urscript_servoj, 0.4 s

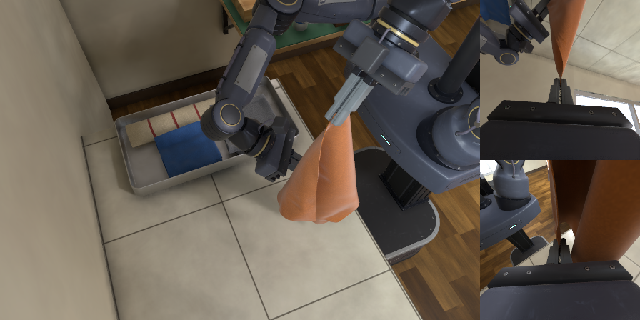R joints -4 78 50 50 -11 93 80, 450 132 179, -69 49 -53, 58 82 0, 2. L joints -96 42 -107 93 -164 -58 -172, 475 177 433, 59 19 -78, -30 95 0, 2. Torso joints 516. Base. Camera 730 455 874, -18 -50 -85, -93 36 -1
servoj([-0.0731, 1.3665, 0.8690, 0.8773, -0.1834, 1.6280, 1.4008]) # right
rq_move(250) # right
servoj([-1.6803, 0.7371, -1.8731, 1.6147, -2.8637, -1.0095, -3.0063]) # left
rq_move(251) # left
set_torso([0.516])
set_base([0.000, 0.000, 0.0000])

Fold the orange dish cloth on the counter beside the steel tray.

rq_move(255) # right
servoj([-1.6808, 0.7363, -1.8731, 1.6148, -2.8638, -1.0093, -3.0075]) # left
rq_move(254) # left
